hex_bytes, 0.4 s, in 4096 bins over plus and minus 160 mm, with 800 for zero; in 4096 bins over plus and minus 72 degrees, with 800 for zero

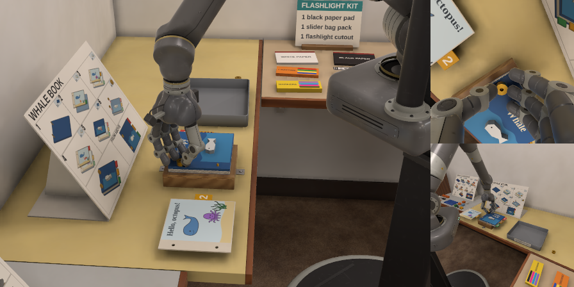R -92 725 1139, 0 100 0, -75 0 66, 14, tips 0 -20 175, 30 19 177, 0 18 177, -30 19 177. Base. Camera 804, -1 52 85, 100 1 0

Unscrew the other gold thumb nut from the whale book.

8077FB8067FE800263EE6800800800800800800800800800800800800800800800
